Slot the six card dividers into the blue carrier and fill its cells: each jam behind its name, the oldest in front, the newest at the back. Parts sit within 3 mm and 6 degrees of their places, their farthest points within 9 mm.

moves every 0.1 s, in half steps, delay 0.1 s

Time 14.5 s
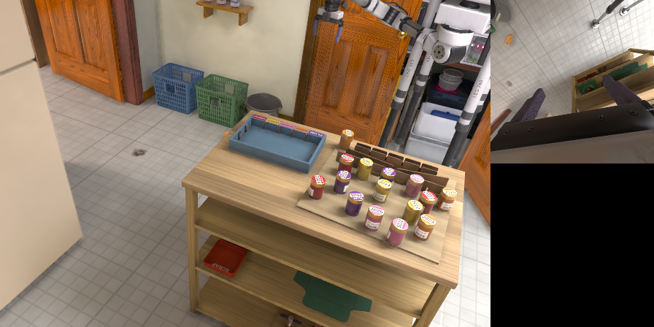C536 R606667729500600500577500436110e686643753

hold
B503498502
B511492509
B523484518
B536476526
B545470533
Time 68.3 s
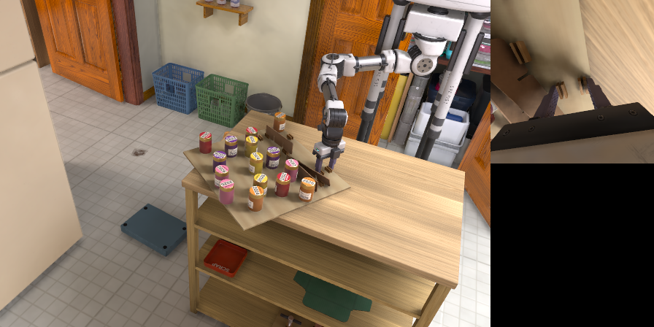C536 R588732553500600501586500550054e598666642

R560500486500490500500e500494491
R576500485500488500500
R574500484500484500500
R569500484500480500500
R567500485500478500500
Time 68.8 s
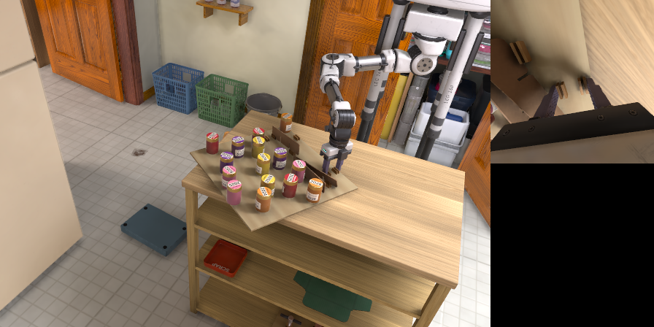C536 R597732552500600501587500550054e599666641

R565500484500476500500
R558500485498476499500
R548500487498476499500
hold
hold
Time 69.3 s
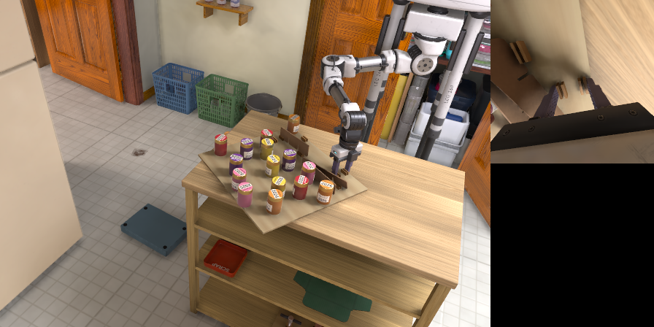C536 R604732550499600501586500551054e599666639

hold
hold
R528500489
R536500486
R546500478
R560500471e501496470
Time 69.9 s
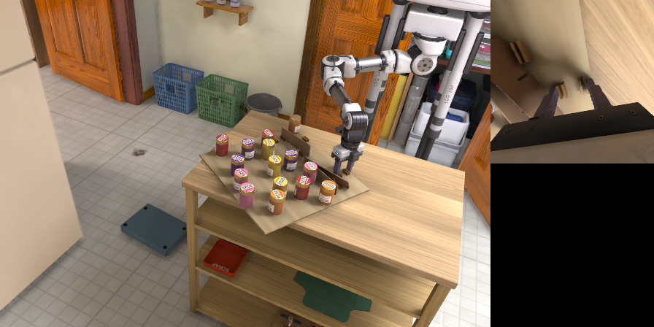C536 R605732550499600501586500551054e599667639

R575500463
R581500461
R584500458
R585500456
R586500454e509502449
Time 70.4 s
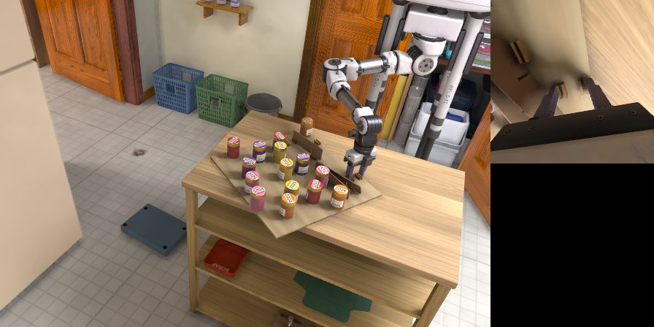C536 R618732543499600501587500549054e600667630

R586500454e511498445
R588500455e513496440
R587500457
R587500457
R587500457
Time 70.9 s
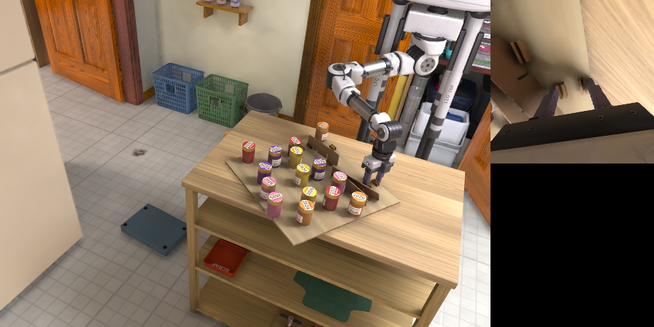C536 R632732535499600502588500548054e603667618

R588500455
R588500455
R588500455
R587500457e527498440
R587500457e529498439
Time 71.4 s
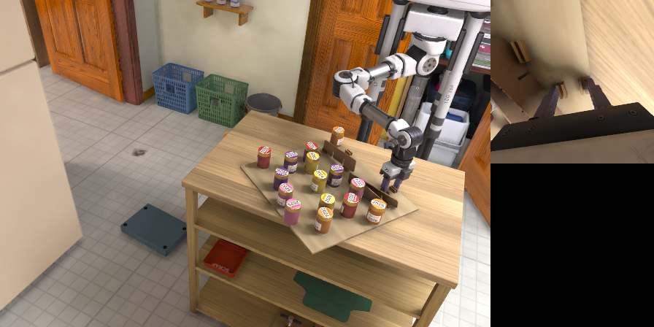C536 R646732527499600502588500548054e607669606

R586500459e531498439
R583500460e531500444
R582500462
R574500465
R567500470
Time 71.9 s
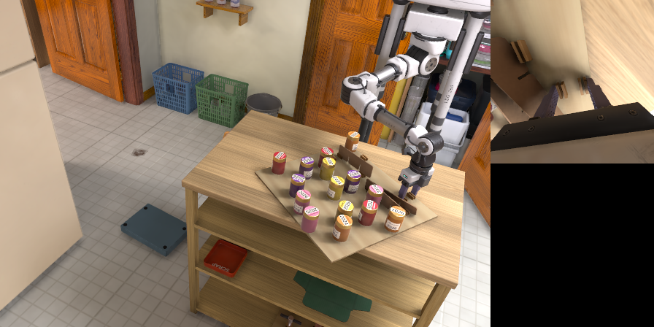C536 R659732519499600502588500548054e614669595

R556500476
R547500480
hold
hold
hold
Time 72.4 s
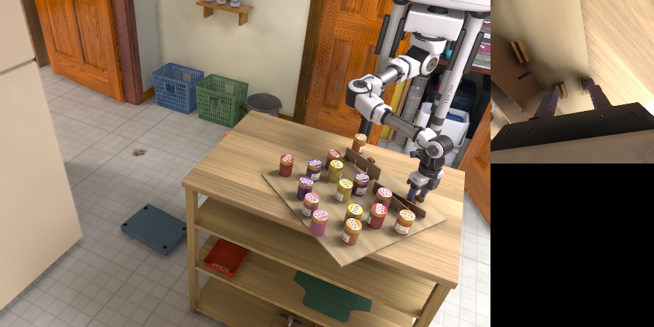C536 R663732517499600502588500548054e616670591

R533500496
R537500502496464498500
R542500513496460498500
R550500526496456498500
R552500540497450496500e490494511
R547500546497450496500
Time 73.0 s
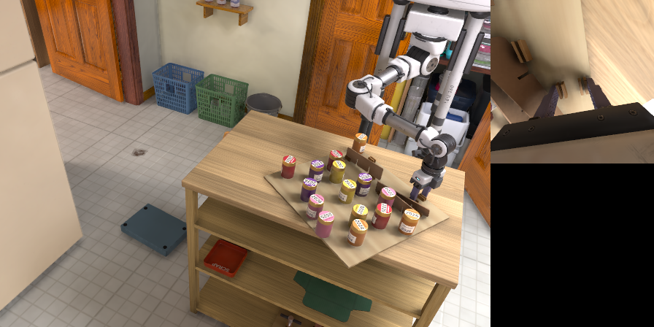C536 R668732520498600502585501553054e616669592

R547500551497446496500
R546500553497444496500
R546500553497444496500
R545500555499444497500
R545500555501442498500
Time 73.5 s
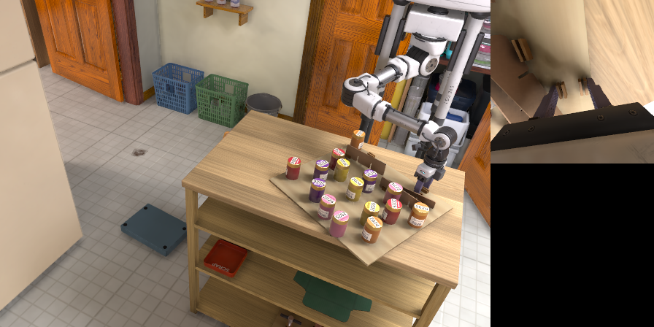C536 R674732531499600500577501564055e613670597

R544498556501442498500e494494508
R544498556501442498500e495492506
R546498557501442498500e496488503
R544498556501440498500
R544498556501440498500
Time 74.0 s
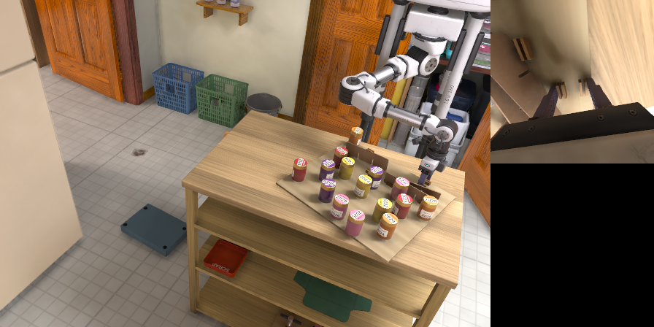C536 R680732543499600499566501575056e611670600

R542498556503440499500
R541498553503442499500
R539498548503444499500
R536498541503450499500
R530498534503454499500
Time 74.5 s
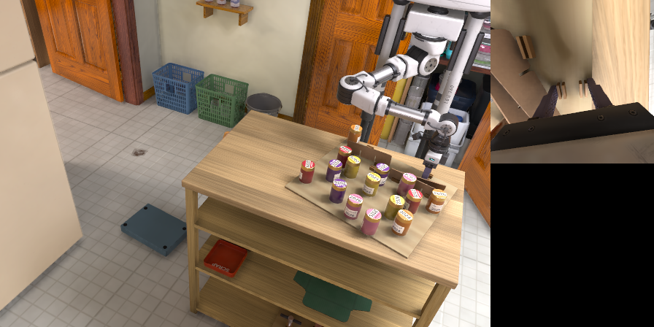C536 R686732552500600499553501585057e610671601

R519498525503458499500
R517498519
hold
hold
R511498510503472499500
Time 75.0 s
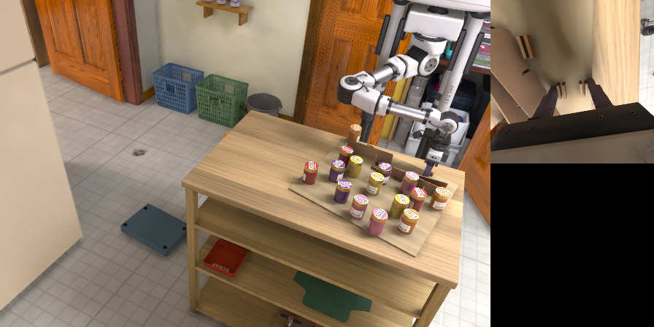C536 R687732554499600499551501586056e610671602

R508498506503482499500
R503498504503490499500
R500498500503498499510
R500498500503500499508
hold
hold
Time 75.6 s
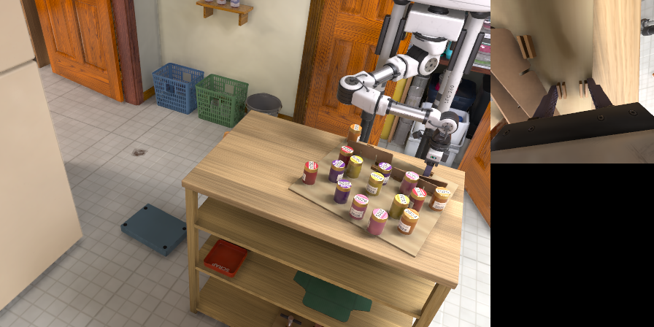C536 R687732554499600499551501586062e610671602

hold
hold
R500498500
R500484500e499488497
R500464500e498474495
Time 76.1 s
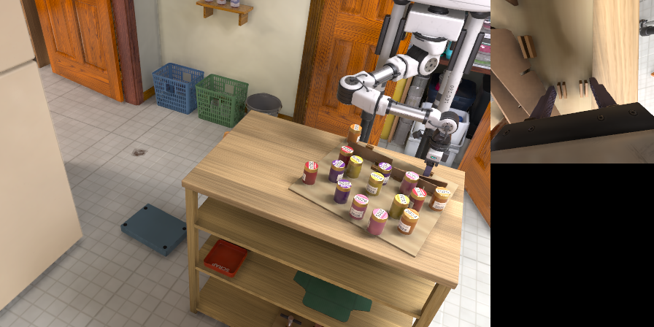C536 R686731554500600500551500586064e610670601

R500434500
R500410500500500500460
R497406501500500500460
R495416502500500500460
R471444504
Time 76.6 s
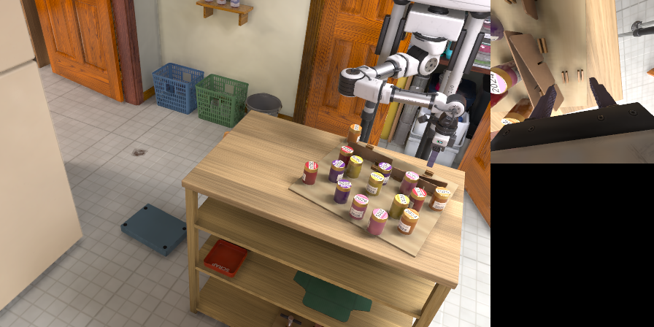C536 R686711554500600500551500586062e609661601

R444468506500502500460e474482550
R411488511500504500468e463490582
R392496513500504500500e462494599
R381500512500504500500
R380500514502504501500
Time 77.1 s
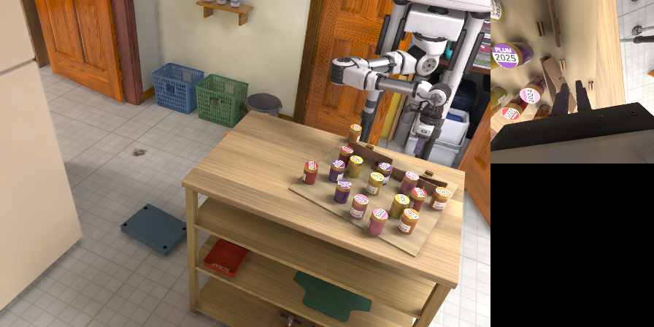C536 R665707557500600500554500584015e601658620

R380500514502506501500
R380500514
R381500512499504502500e492498582
R381500512499504502500e496494573
R381500512500506500500e499496564
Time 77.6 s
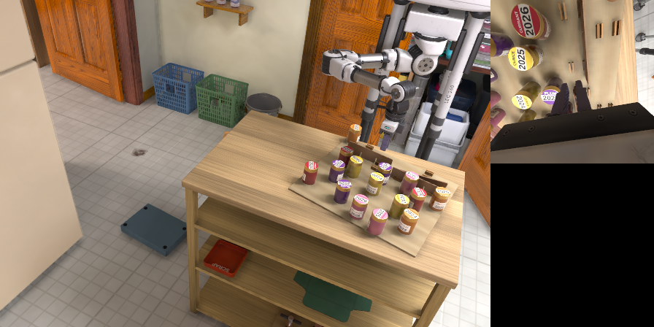C536 R635707560500600500557500582015e598659641

R380500514e501502554
R380498514499504502500e502496547
R380498514499504502500e503496537
R381500512499506502500e502496528
R383500513e502496519
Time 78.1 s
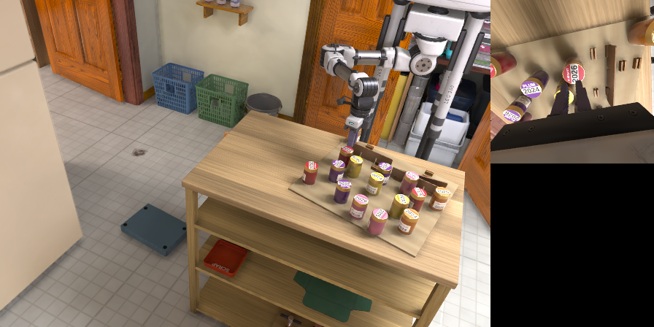C536 R605707563500600500560500580015e598659653

R388500513500504500500e501494512
R392500513500504500500e500494504
R406504511499504502500e499496497
R428514508e500502500
R456544504501502503500e501516498
